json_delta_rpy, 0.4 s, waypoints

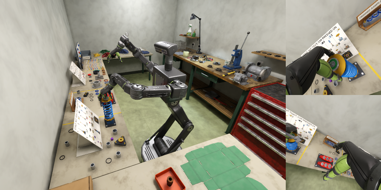R 400 -360 523, 0 0 -100, 98 -20 0, 96, tips 15 -13 123, 24 106 124, 6 106 125, -10 41 66, -22 39 60. L 550 -123 276, 1 1 -100, -100 2 -1, 82, tips 15 2 126, 23 -95 127, 6 -94 125, -10 -43 56, -22 -42 51. Base. Camera 607 951 929, -30 -80 -51, -94 35 0

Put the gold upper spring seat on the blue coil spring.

{"right": {"position": {"x": 0.0, "y": -0.2, "z": -0.1}, "rotation": {"roll": -0.1, "pitch": 0.0, "yaw": 0.0}, "thumb": {"thumb_x": 0.1, "thumb_y": 0.1, "thumb_z": -0.3}, "index": {"index_x": -0.1, "index_y": -0.3, "index_z": -0.4}, "middle": {"middle_x": -0.1, "middle_y": -0.2, "middle_z": -0.3}, "ring": {"ring_x": 0.0, "ring_y": 0.2, "ring_z": -0.5}, "little": {"little_x": 0.3, "little_y": 0.0, "little_z": 0.1}}, "left": {"position": {"x": -0.3, "y": 0.2, "z": -10.3}, "rotation": {"roll": 0.1, "pitch": 0.1, "yaw": -0.1}, "grip": 0.70, "thumb": {"thumb_x": 1.7, "thumb_y": -37.5, "thumb_z": 0.1}, "index": {"index_x": -0.5, "index_y": 13.8, "index_z": 2.4}, "middle": {"middle_x": 0.1, "middle_y": 22.6, "middle_z": -3.0}, "ring": {"ring_x": -0.1, "ring_y": -0.3, "ring_z": -0.1}, "little": {"little_x": 0.7, "little_y": 0.8, "little_z": 0.8}}}
